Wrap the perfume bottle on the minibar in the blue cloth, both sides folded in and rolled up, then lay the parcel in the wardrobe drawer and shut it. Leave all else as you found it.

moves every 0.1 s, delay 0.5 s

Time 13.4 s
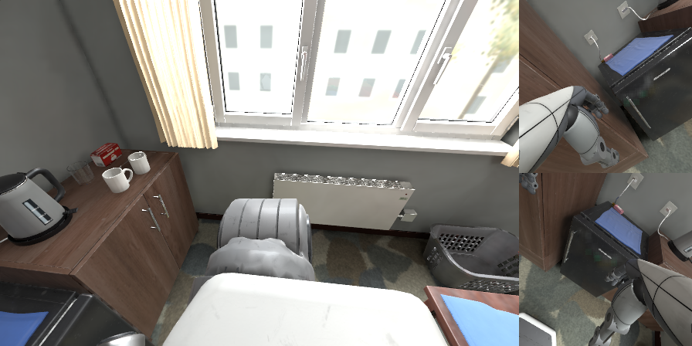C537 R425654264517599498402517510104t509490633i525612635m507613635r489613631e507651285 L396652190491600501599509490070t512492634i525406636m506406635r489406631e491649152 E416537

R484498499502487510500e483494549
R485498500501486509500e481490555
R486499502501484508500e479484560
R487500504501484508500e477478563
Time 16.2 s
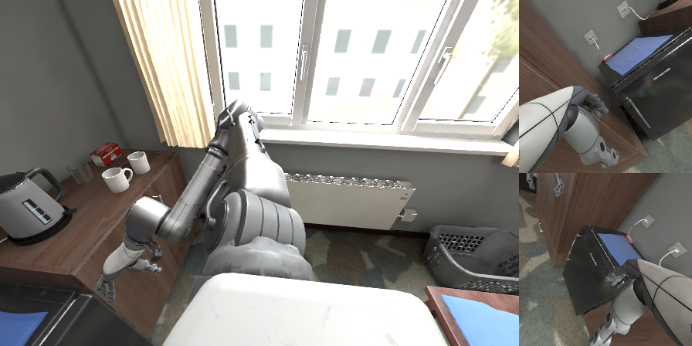C537 R410643315504600502413505452104t509490633i525612635m506613635r489613631e484554385 L397652190491600501599509490070t512492634i525406636m506406635r489406631e492649152 E416537

R502499498
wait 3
B502498500
B507493500
B514485500
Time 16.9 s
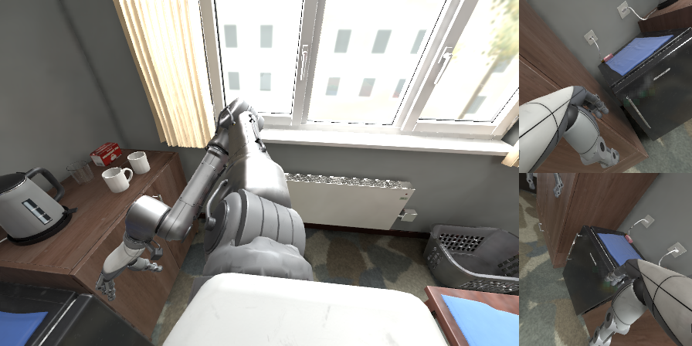C537 R410643315504600503413505452104t509490633i525612635m506613635r489613631e484554385 L397652190491600501599509490070t512492634i525406636m506406635r489406631e492649152 E416537

B521478499
B527472499
B533466500
B538460500
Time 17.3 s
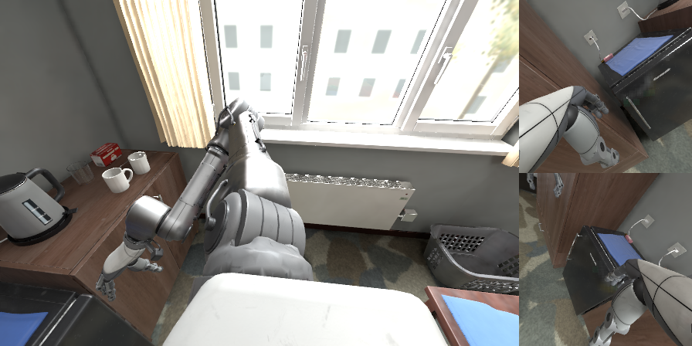C537 R410642316504600503413505452104t509490633i525612635m506613635r489613631e483554386 L396652190491600501599509490070t512492634i525406636m506406635r489406631e491649153 E416537

R501499500 B542456499
B545454499
B547452499
B548451499
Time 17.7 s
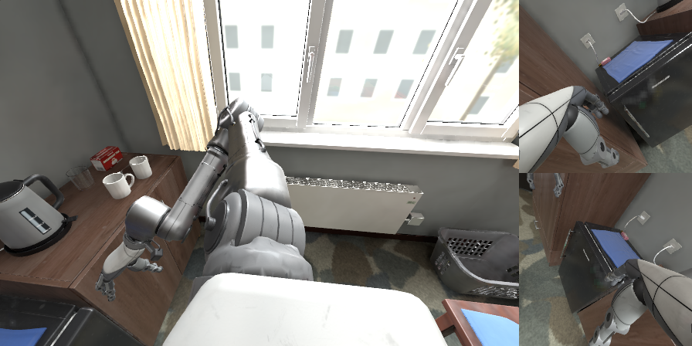C537 R410642315504600503413505452104t509490633i525612635m506613635r489613631e485554384 L396652190491600501599509490070t512492634i525406636m506406635r489406631e493649150 E416537

B548451499
B546452499
B544454499
B540458500
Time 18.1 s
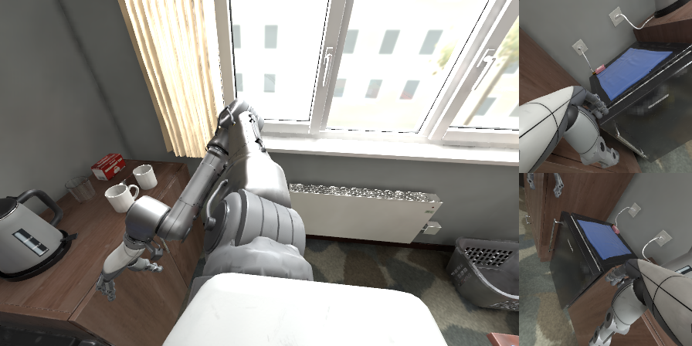C537 R410642315504600503413505452104t509490633i525612635m506613635r489613631e486554383 L396652190491600501599509490070t512492634i525406636m506406635r489406631e494649149 E416537

B536463500
B531468499
R501498498500500500500 B525475499
B518482500
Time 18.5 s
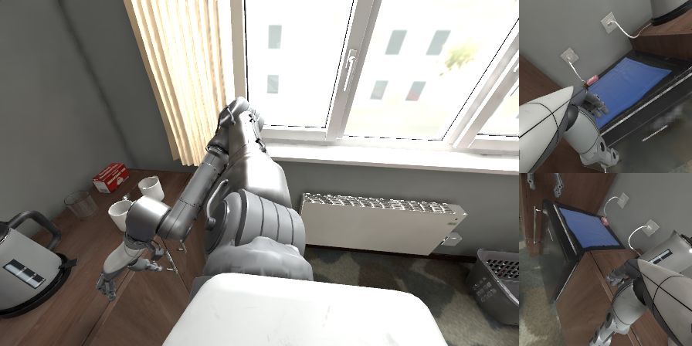C537 R411643315504600502413505452104t509490633i525612635m506613635r489613631e487554382 L397652190491600501599509490070t512492634i525406636m506406635r489406631e494649149 E416537

B511488500
hold
hold
R502499498
